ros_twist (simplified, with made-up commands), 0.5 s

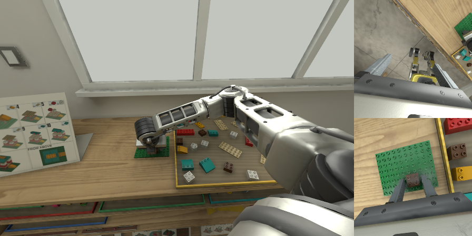R 476 -163 30, 36 -21 -91, -49 -87 0, 43. L 338 221 397, 0 0 -100, 0 -100 0, 110. Base. Head -33 35. Camera 114 -48 458, 69 -45 -57, -54 -84 0

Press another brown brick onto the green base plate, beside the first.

right_twist: {linear: {x: -0.012, y: -0.090, z: 0.075}, angular: {x: 0.14, y: 0.25, z: -0.02}}
right_gripper: {position: 0.048}
left_twist: {linear: {x: 0.000, y: 0.000, z: 0.000}, angular: {x: 0.00, y: 0.00, z: 0.00}}
left_gripper: {position: 0.110}
cmd_vel: {linear: {x: 0.000, y: 0.000}, angular: {z: 0.000}}
head: {pan: 0.00, tilt: 0.00}
